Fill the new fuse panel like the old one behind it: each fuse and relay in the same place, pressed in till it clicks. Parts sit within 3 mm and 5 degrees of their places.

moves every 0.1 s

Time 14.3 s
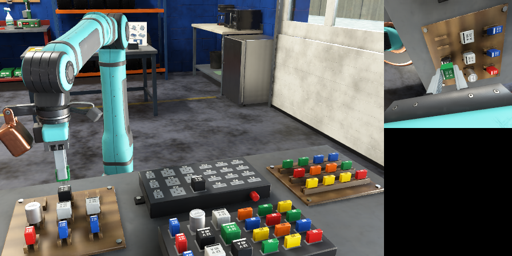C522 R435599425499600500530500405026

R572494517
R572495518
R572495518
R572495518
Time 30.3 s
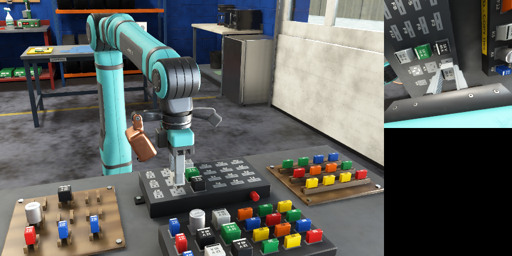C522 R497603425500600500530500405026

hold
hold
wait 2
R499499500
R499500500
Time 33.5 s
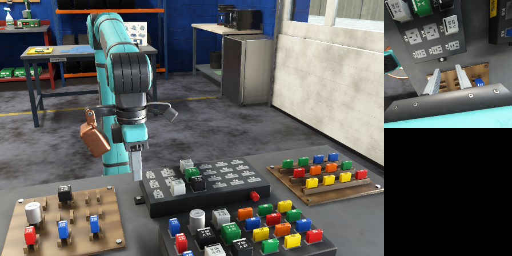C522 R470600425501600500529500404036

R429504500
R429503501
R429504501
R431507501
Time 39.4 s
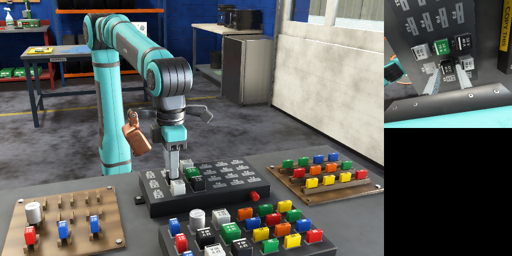C522 R492603436500600500530500405038

R456477481
R442488474
R436495472
R435499471
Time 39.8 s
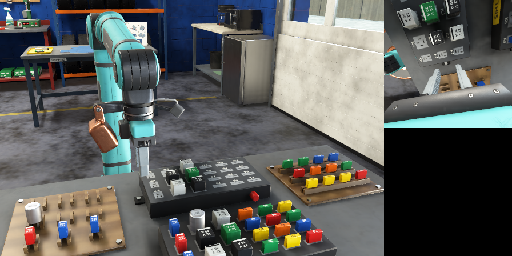C522 R477599429501600500530500405038

R434501471
R434501471
R434501471
R434501471
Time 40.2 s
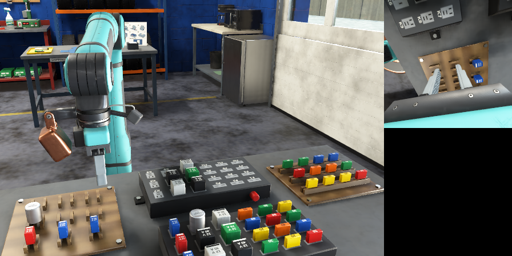C522 R455599419501600500530500405038

R435501470
R435502471
R436505471
R445514475
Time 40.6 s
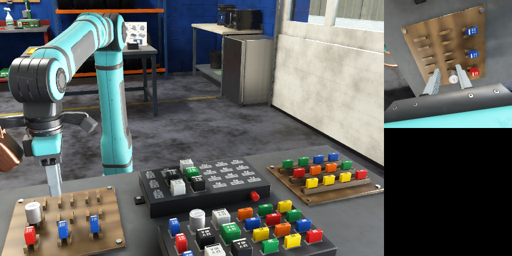C522 R431600408501600500530500405038

R456525481
R473530489
R487529495
R496520499
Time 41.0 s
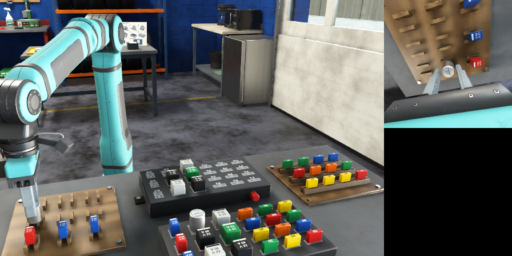C522 R422610404501600500530500405038

hold
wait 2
R501499501
hold
hold
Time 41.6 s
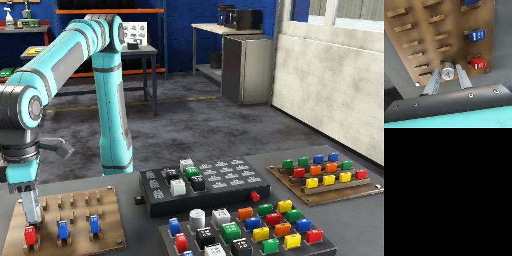C522 R422612404500600500530500405038

R501499501500500500462
hold
hold
hold
R500496501
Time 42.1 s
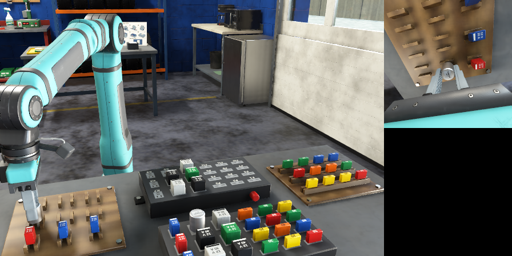C522 R422612404500600500530500405028

R500484501
R502471503
R513463510
R527463519
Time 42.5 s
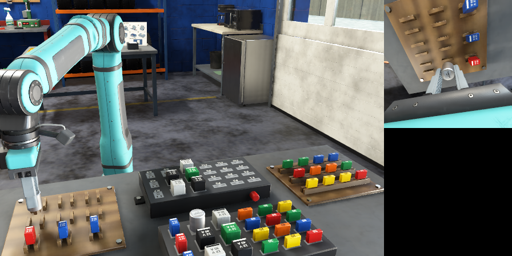C522 R424603405500600500530500405028

R541473528
R550482534
R554490536
R555493537
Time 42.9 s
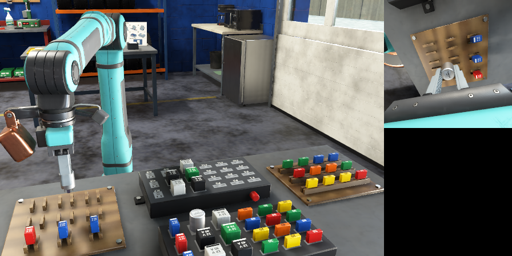C522 R438597414499600500530500405028

R555494538
R556494538
R556494538
R556494538
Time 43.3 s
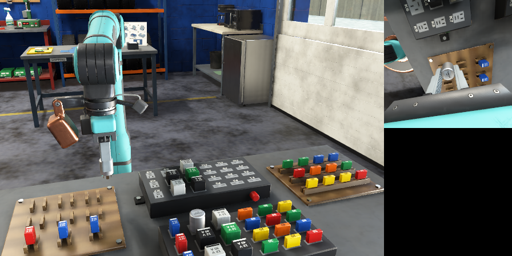C522 R456596426499600500530500405028

R555495538
R555495538
R556496537
R554498536
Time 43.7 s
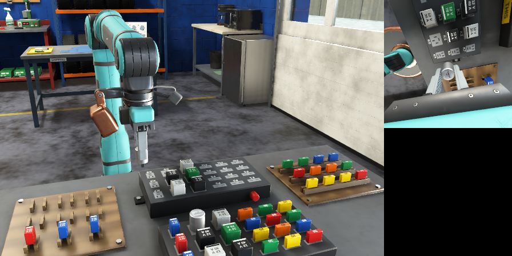C522 R475594439499600500530500405028

R548508532
R538518526
R524525517
R512525509
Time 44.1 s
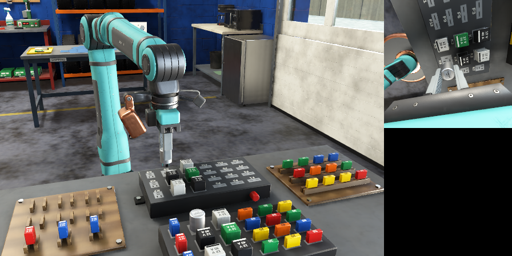C522 R489600448500600500530500405028

R504518503
hold
hold
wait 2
R499502501
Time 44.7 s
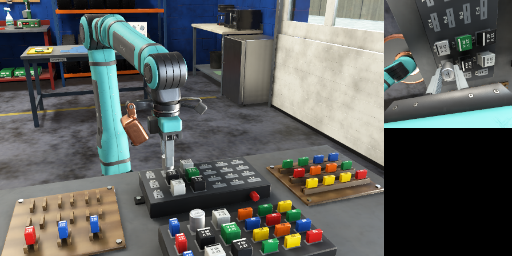C522 R490603448500600500530500405028

R499506501
R500510501
R500513501
R500517501
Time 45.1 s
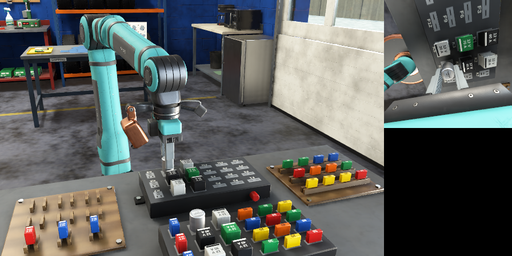C522 R490605448500600500530500405028

R500520501
R500520501
R500517501
R500507501
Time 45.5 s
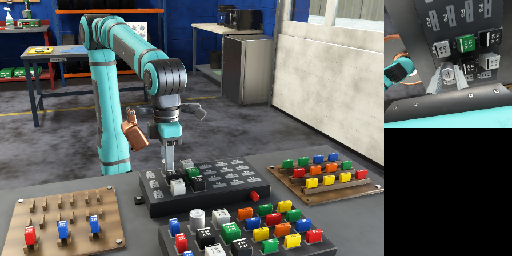C522 R490607448500600499530499405028

R500498501
R500497501
R500496501
hold
hold
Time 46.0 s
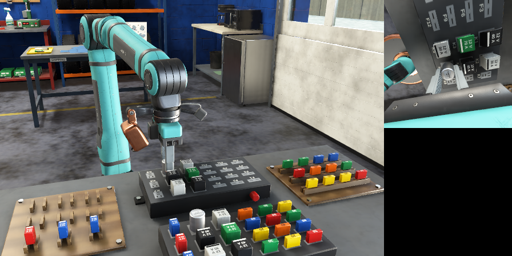C522 R490607448500600500530500405028

R500497501500501500510
R500498501500501500509
hold
R500498500500500500500
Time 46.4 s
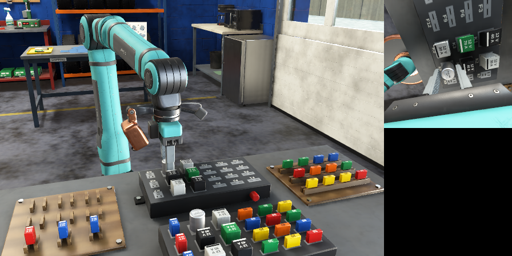C522 R490607448500600500529500404037

R499485500
R497471496
R487469482
R476477465
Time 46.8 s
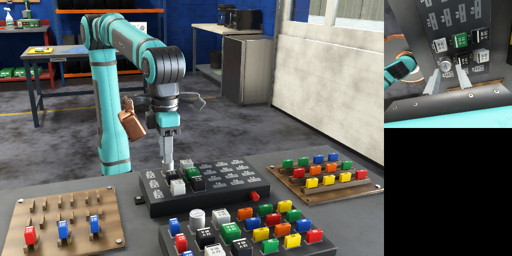C522 R488599445500600500530500404037

R468491452
R464499446
R463504445
R462505444
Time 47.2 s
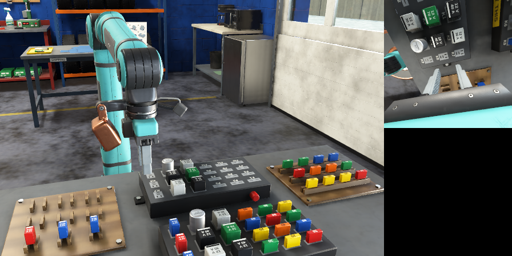C522 R477599427500600501530500404037

R462506444
R462506444
R462508445
R464510446
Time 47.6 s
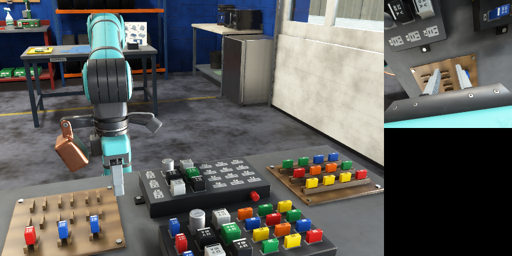C522 R464601409500600501530501404037

R468518453
R475526462
R484529477
R492527489
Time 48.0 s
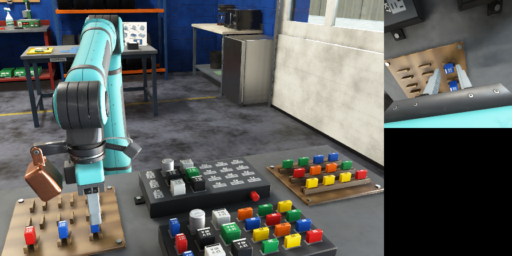C522 R457608397500600501530501404037

R497518498
hold
hold
hold
hold
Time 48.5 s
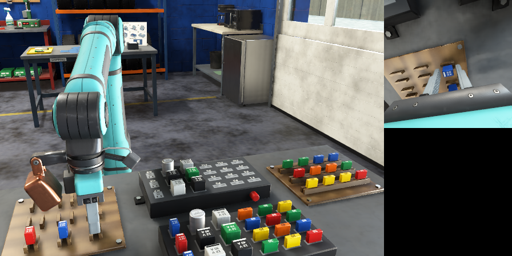C522 R456613396500600500530500404037

R500499501500500500463
hold
hold
hold
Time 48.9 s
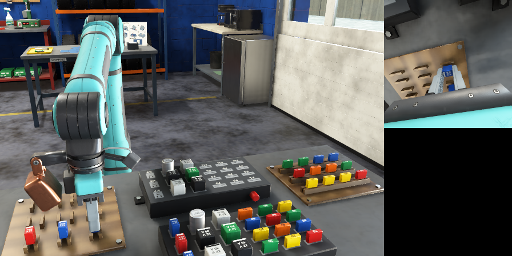C522 R456613396500600500530500404022

R500491501
R500476501
R507464507
R520460518
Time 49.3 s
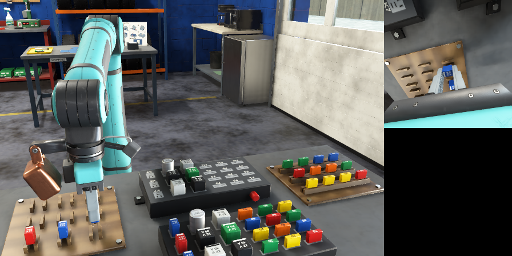C522 R457606397500600500529500404022

R534465530
R545474539
R550482544
R552488546
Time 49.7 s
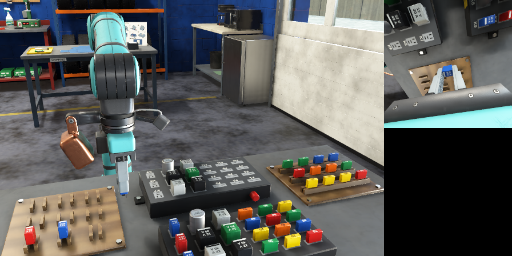C522 R471597409499600500530500404022

R549496544
R543507538
R531518528
R518525516
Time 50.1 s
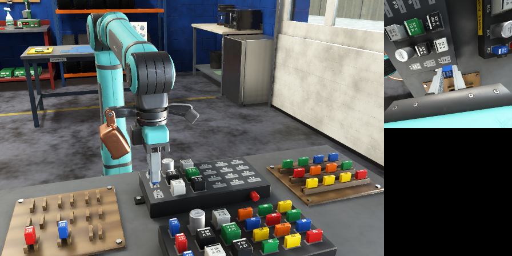C522 R484599420499600500530500404022

R507523507
hold
hold
hold
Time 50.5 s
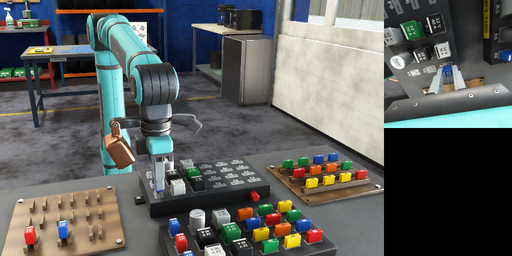C522 R486605422500600500530500404022

R499499501499500500500
hold
hold
R500502501
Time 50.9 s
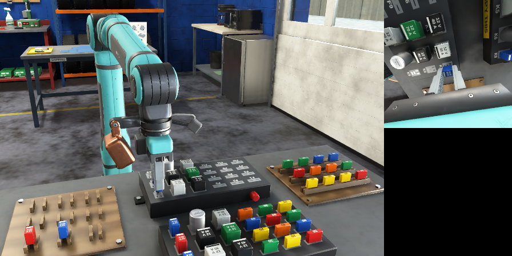C522 R486605422500600500530500404022

R500506501
R500510501
R500513501
R500517501
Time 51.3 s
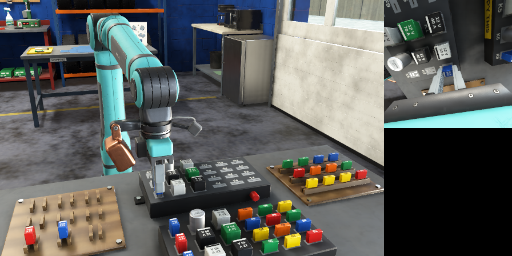C522 R486607422500600499530499404022

R500520500
R500519500
R500517500
R500508500
